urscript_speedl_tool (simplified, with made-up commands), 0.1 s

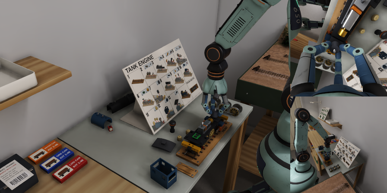R 250 638 925, 2 100 -2, -77 3 63, 18, tips 0 -30 149, 9 4 147, -11 5 147. Base. Camera 744, -2 52 85, 100 3 0

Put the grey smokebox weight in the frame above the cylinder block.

speedl(in_tool([0.000, 0.001, 0.024, 0.00, 0.00, 0.00]), a=5)
rq_move(249)
set_thumb([0.000, 0.000, 0.000])
set_index([0.000, 0.000, 0.000])
set_middle([0.000, 0.000, 0.000])
set_base([0.000, 0.000, 0.00])
